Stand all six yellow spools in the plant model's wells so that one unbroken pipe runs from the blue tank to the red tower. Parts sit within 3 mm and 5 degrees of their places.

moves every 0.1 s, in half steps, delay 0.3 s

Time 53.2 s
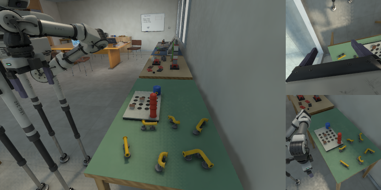C528 R396553366500600501519500598110e438514442

hold
B504500501
B514500503
B529499506
B543499509
B554499511
B561500513
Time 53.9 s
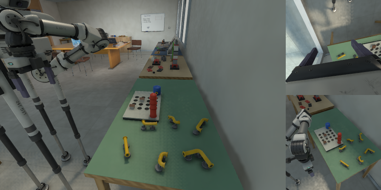C528 R402553365500600500519500598110e443514443

B564500514
B564499514
B559499513
B552499511
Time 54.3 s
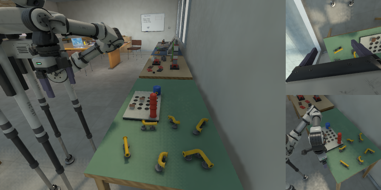C528 R428553364500600500515500599110e467514443

B541500509
B528500506
B513500503
hold
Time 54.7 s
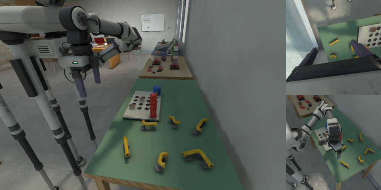C528 R453553364500600500512500599110e488514444

hold
hold
hold
hold
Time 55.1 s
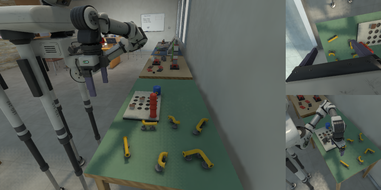C528 R456553364500600500511500599110e492515445

hold
R517518492500488500460
R538538482500476500460
R559560475500462500460
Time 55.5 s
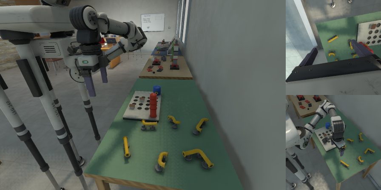C528 R456553364500600500511500599110e491514445

R572572469500454500500
R580578464498448500460
R582580464498448500460
R582580464498448498460
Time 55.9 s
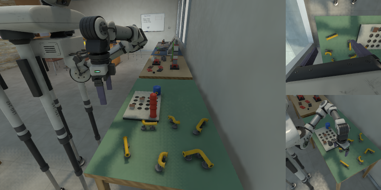C528 R465562361500600501492499600100e492516445

R580580464498448498470
R580580464498448498500
R580580464500448500500
R580580464500448500500
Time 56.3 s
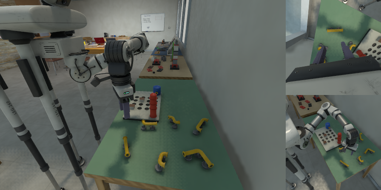C528 R483581353499600500452499588035e495521442

R580582464498448498500
R580582464498448498500
R576580465498450498500
R566572468500456498500
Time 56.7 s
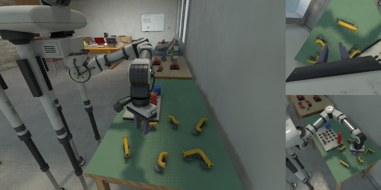C528 R499597346499600501424499565034e498528435

R553562476500464498500
R530548486498478500500
R511536494
R502522498
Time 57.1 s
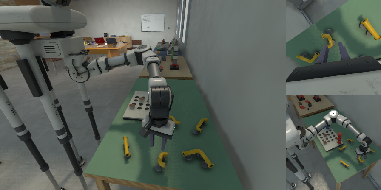C528 R512611340500600501409499541034e500535429

R500512500500500498500
hold
hold
hold
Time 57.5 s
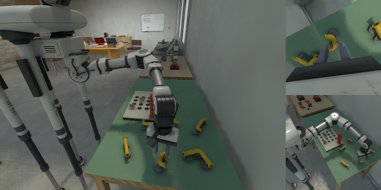C528 R514618339500600500406500535034e501540427

R498518502500504500500
R497536505500506500500
R497546505500506500500
R498544502
R500532500
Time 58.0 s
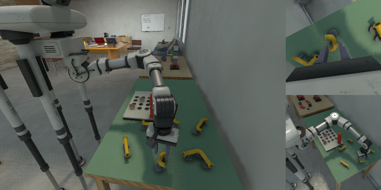C528 R514620340500600500407500536034e501541427

R500518498
R500508500
hold
hold
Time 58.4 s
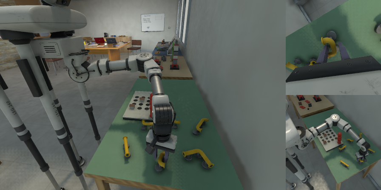C528 R514628340500600500408500538034e502544426

R500500500500500500466
hold
hold
hold
hold
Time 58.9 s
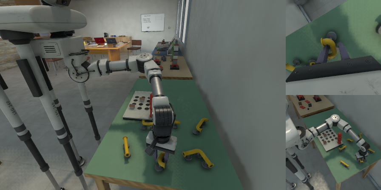C528 R514629340500600500408500538034e502545426

hold
hold
hold
R498474502500498500500
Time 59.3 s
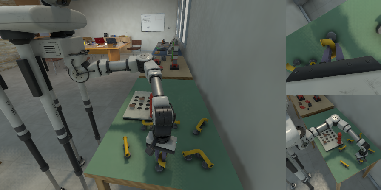C528 R514629340500600500408500538015e502545426

R493452511500492500500
R478446546500478500500
R461458580500466500500
R452472602500458502500
R446480607500456502500
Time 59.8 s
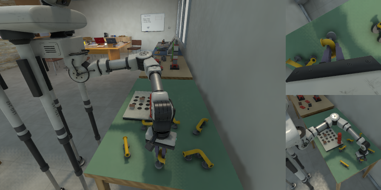C528 R513623342501600500406501534015e501542428

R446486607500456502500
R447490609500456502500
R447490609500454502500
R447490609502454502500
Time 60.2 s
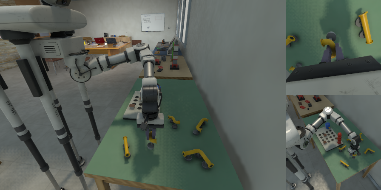C528 R503617362501600499400501506015e498534446

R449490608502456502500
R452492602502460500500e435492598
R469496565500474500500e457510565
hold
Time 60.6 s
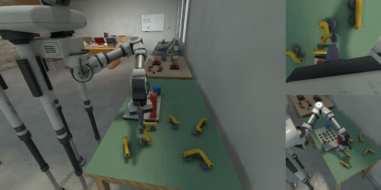C528 R490614387500600500405500470000e485525472

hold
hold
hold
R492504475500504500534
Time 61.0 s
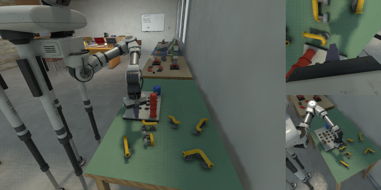C528 R486613395501600500409500459000e479527481

R482508448500510500500
R475512425500514500500
R471512413500516500500
R470514405500516500500
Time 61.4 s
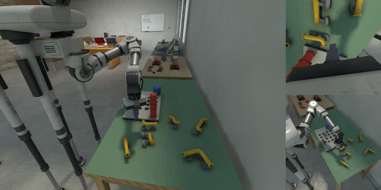C528 R485614392500600500408500461000e480527479

R471514407500516500500
R472512417498516500500
R476508431498512500500
R482506448
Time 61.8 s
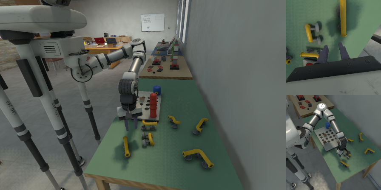C528 R480617374500600500404500472034e492529461

R489506463500502500500
R493504479
R496502488
hold
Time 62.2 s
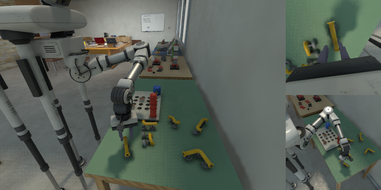C528 R475619360500600500402500479034e498532443

hold
hold
R499516496500502500500
R497530492
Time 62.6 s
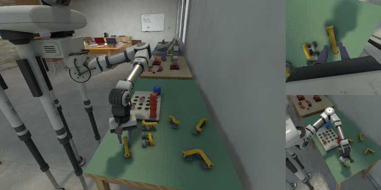C528 R475619358500600500402500479034e498533441

R497538494500502502500
R500534498
R500526500
R500514500
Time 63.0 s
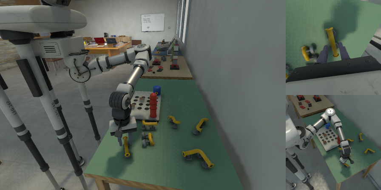C528 R474624357500600500402500480034e499536439

R502506500
hold
R500500500
R500500500500500500466
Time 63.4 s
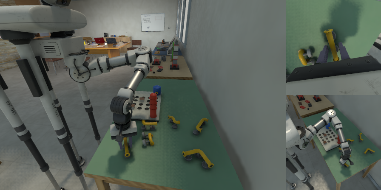C528 R474628357499600500402499480034e500538439

hold
R500500500
hold
hold
hold
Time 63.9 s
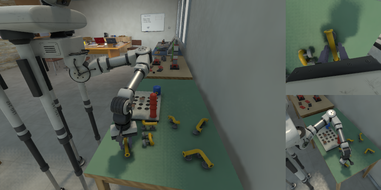C528 R475628357499600500402499480016e500538439

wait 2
R500474500
R501446504
R503420522500504500500
R504412544500508500500
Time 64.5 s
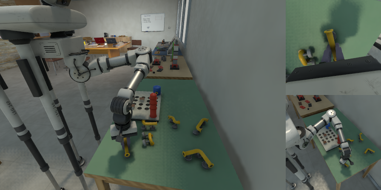C528 R475626357499600500402499480014e500537439

R510422571500510500500
R513442593500510500500
R517466607502510500500
R518480613502508500500
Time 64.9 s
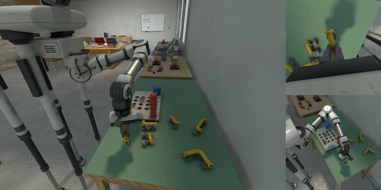C528 R476610366500600500401500484014e495527451

R518490615502508502500
R519494617500508502500
R518496615500510500500
R520496614502510500500
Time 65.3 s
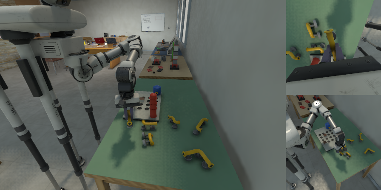C528 R479604385500600500401500490014e486524470

R524496612502510500500
R530496611502508500500
R538496610502508500500
R543496607502510500500
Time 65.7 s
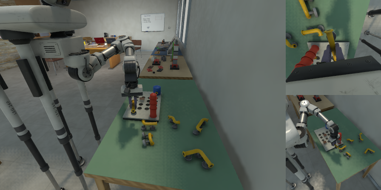C528 R483603411499600500400499498014e461527497

R551496604502510500500
R558496599500508500500
R566496596500508500500
R570496591502510500500
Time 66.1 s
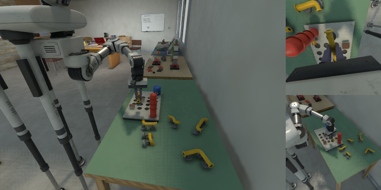C528 R492602433500600500400500504014e443530508

R575498588502510500500
R577504584502510498500
R576520580502508498500
R571534575502508498500
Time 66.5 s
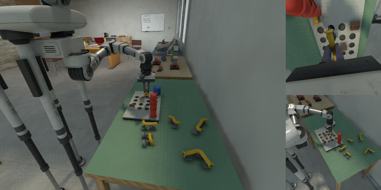C528 R504602450499600500401499510014e438532510

R552550555500508500500
R533558532500506500500
R514552512502504498500
R505536503
